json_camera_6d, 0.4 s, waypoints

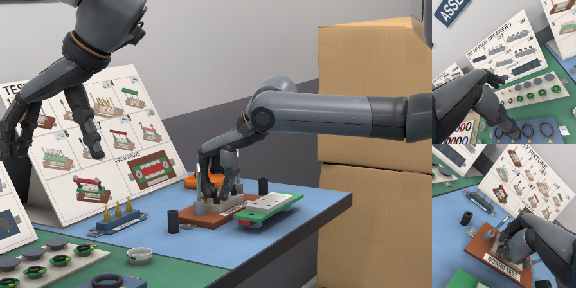R 1 90 1356, -4 97 25, -84 -17 51, 14, tips 17 32 124, 25 62 124, 6 62 125, -13 40 67. L -222 7 984, 3 98 20, 98 2 -22, 96, tips 17 13 122, 29 -106 123, 6 -107 125, -18 -107 121. Camera 419, -3 -98 -20
{"right": {"position": [0.001, 0.090, 1.356], "rotation": [-0.537, 0.188, -0.822, -0.842, -0.171, 0.511], "gripper": 0.014, "thumb": [0.017, 0.032, 0.124], "index": [0.025, 0.062, 0.124], "middle": [0.006, 0.062, 0.125], "ring": [-0.013, 0.040, 0.067]}, "left": {"position": [-0.222, 0.007, 0.984], "rotation": [0.219, -0.205, 0.954, 0.975, 0.018, -0.220], "gripper": 0.096, "thumb": [0.017, 0.013, 0.122], "index": [0.029, -0.106, 0.123], "middle": [0.006, -0.107, 0.125], "ring": [-0.018, -0.107, 0.121]}}

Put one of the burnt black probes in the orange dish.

{"right": {"position": [0.002, 0.099, 1.358], "rotation": [-0.537, 0.186, -0.823, -0.842, -0.172, 0.511], "gripper": 0.013, "thumb": [0.017, 0.034, 0.124], "index": [0.025, 0.061, 0.125], "middle": [0.006, 0.061, 0.124], "ring": [-0.013, 0.040, 0.067]}, "left": {"position": [-0.222, 0.007, 0.984], "rotation": [0.218, -0.205, 0.954, 0.976, 0.017, -0.219], "gripper": 0.096, "thumb": [0.017, 0.013, 0.122], "index": [0.029, -0.106, 0.123], "middle": [0.006, -0.107, 0.125], "ring": [-0.018, -0.107, 0.121]}}
